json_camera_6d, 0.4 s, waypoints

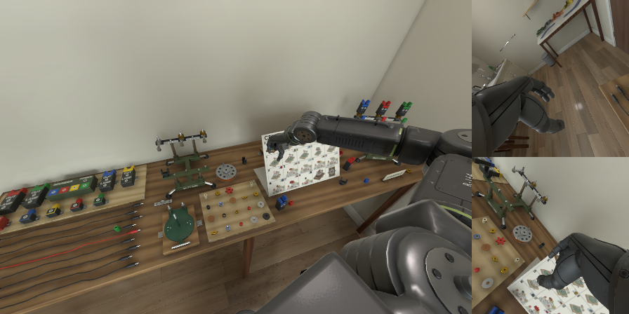R 147 -8 675, 0 73 68, -51 -58 63, 24, tips 12 14 104, 12 65 105, 5 36 62, -9 34 55, -18 33 50. L -802 364 246, 0 74 68, 82 -39 42, 44, tips 12 -11 105, 20 -67 105, 6 -68 105, -8 -34 55, -18 -33 50. Base. Head -30 43. Camera 1544, 0 -73 -68
{"right": {"position": [0.147, -0.008, 0.675], "rotation": [-0.857, 0.352, -0.376, -0.515, -0.583, 0.628], "gripper": 0.024, "thumb": [0.012, 0.014, 0.104], "index": [0.012, 0.065, 0.105], "middle": [0.005, 0.036, 0.062], "ring": [-0.009, 0.034, 0.055], "little": [-0.018, 0.033, 0.050]}, "left": {"position": [-0.802, 0.364, 0.246], "rotation": [-0.573, -0.554, 0.604, 0.819, -0.390, 0.421], "gripper": 0.044, "thumb": [0.012, -0.011, 0.105], "index": [0.020, -0.067, 0.105], "middle": [0.006, -0.068, 0.105], "ring": [-0.008, -0.034, 0.055], "little": [-0.018, -0.033, 0.050]}, "base": [0.000, 0.000, 0.000], "head": [-0.531, 0.752]}

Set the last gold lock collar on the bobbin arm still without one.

{"right": {"position": [0.146, -0.009, 0.677], "rotation": [-0.857, 0.353, -0.375, -0.515, -0.581, 0.631], "gripper": 0.024, "thumb": [0.013, 0.014, 0.104], "index": [0.012, 0.065, 0.105], "middle": [0.005, 0.036, 0.063], "ring": [-0.009, 0.034, 0.055], "little": [-0.018, 0.033, 0.050]}, "left": {"position": [-0.803, 0.363, 0.248], "rotation": [-0.574, -0.552, 0.605, 0.819, -0.390, 0.421], "gripper": 0.044, "thumb": [0.012, -0.011, 0.105], "index": [0.020, -0.067, 0.105], "middle": [0.006, -0.068, 0.105], "ring": [-0.008, -0.034, 0.055], "little": [-0.018, -0.033, 0.050]}, "base": [-0.001, -0.041, -0.018], "head": [-0.530, 0.752]}
